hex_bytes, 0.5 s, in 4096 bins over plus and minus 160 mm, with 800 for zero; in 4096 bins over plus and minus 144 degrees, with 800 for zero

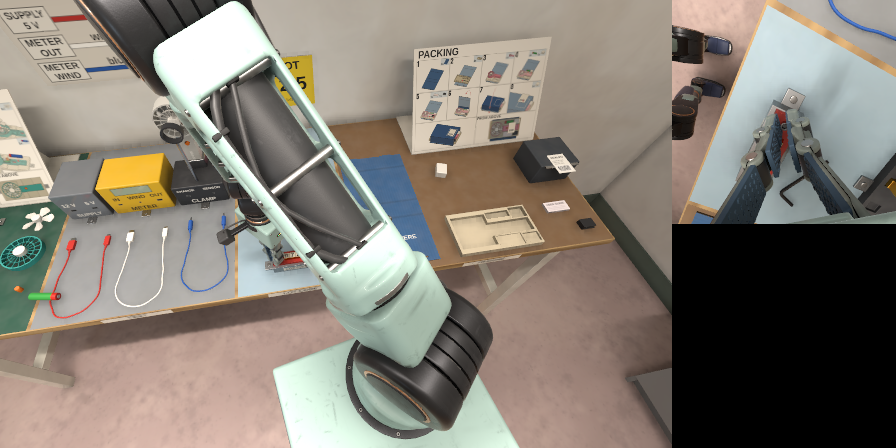R -149 702 378, -1 100 1, -78 -1 63, 8. Base. Camera 754, 0 83 56, 100 0 0

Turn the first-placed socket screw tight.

7F880D8048007FF94AFFF800800800
